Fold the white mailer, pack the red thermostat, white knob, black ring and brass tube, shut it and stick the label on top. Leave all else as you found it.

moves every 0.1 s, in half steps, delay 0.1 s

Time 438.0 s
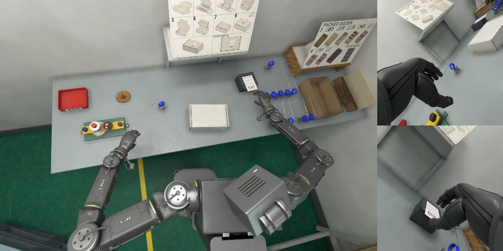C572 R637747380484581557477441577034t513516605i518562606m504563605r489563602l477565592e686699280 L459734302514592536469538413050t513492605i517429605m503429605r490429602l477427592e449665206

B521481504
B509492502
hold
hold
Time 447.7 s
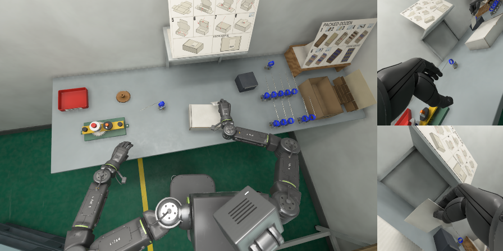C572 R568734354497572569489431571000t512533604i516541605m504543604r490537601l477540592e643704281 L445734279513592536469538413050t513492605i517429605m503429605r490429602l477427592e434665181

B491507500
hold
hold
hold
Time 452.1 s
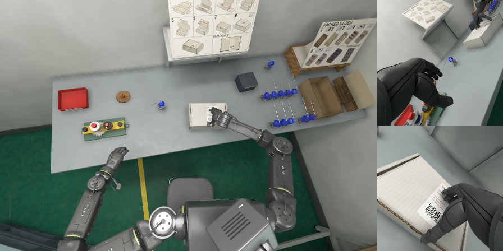C572 R565760343500600490488510599081t514487602i519597601m503589603r489588602l477585587e632698286 L444734276513593535469538413050t513492605i517429605m503429605r490429602l477427592e432665178

R506484497500500500500i499493503m500509498
R502472510504500501500m500501501
R499472527510500500500m500489504
R500490531516500501500m500486504
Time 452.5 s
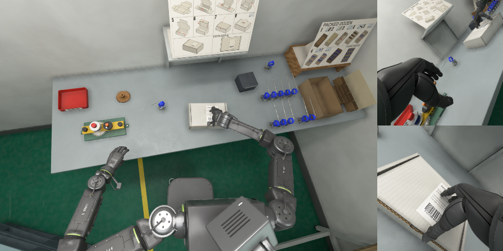C572 R566758344500600491488509599081t513489603i518590604m503604601r489590602l477585587e633697286 L444734277513593535469538413050t513492605i517429605m503429605r490429602l477427592e432665178

R500514522521500502500m500488503
R502532510521500502500
R502536502516500501500
R504528497512500500500m500499500
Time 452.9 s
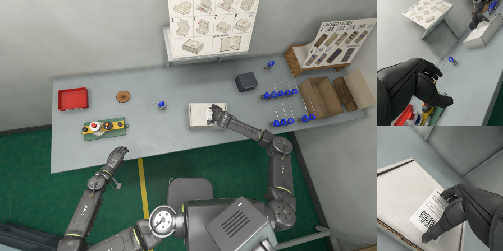C572 R565760348500600502488498599081t513489603i518589604m503591605r489590602l477586587e632700285 L444734277513593535469538413050t513492605i517429605m503429605r490429602l477427592e432665178

R501516496
hold
hold
Rm500498501
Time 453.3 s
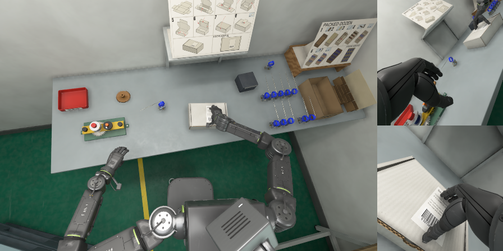C572 R565761348500600507488494599081t512489603i518589604m503591605r489590602l477586587e632701284 L444734276513593535469538413050t513492605i517429605m503429605r490429602l477427592e432665178

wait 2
Rm501498501
Rt501501500
hold
R504502497m501497501
R506466497m501497502e513476504
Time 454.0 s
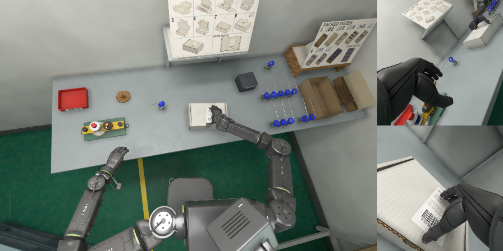C572 R565761348500600507489493599081t512489603i518589604m503591605r489590602l477586587e632701284 L444734276513593535469538413050t513492605i517429605m503429605r490429602l477427592e432665178

R511426494500498502500e525458505
R536406477502496502500m500499500
R563412455507494503500m500501499
R590436438509492502500
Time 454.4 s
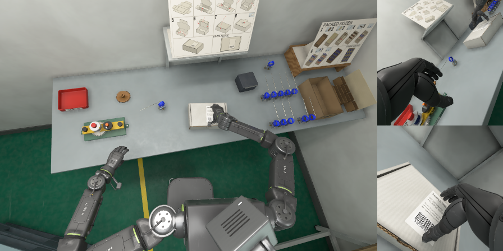C572 R568751347499600507487493599081t513490603i518589604m504588606r489590602l477586587e640694283 L444735277513593535469538413050t513492605i517429605m503429605r490429602l477427592e432665178

R605456429509490504500
R612468426509488504500
R614474423509488502500
R615474421511488502500e608460394
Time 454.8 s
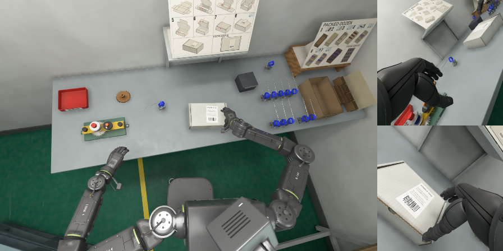C572 R584743336497599513482487597081t513490603i518589604m504589605r489590602l477587586e659691270 L444734277513593535469538413050t513492605i517429605m503429605r490429602l477427592e432665178

R615474421511490502500
R615474421509490504500
R615476421509490504500
R615476421509488504500
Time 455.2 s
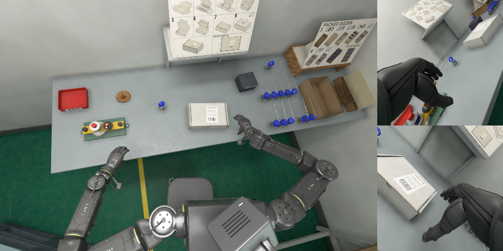C572 R603739323494598519476480595081t513490603i518589604m504589605r489590602l477587586e675683249 L444734277513593535469538413050t513492605i517429605m503429605r490429602l477427592e432665178

R608478424509488502500
R577484445507492503500
R543490469504496501500
hold
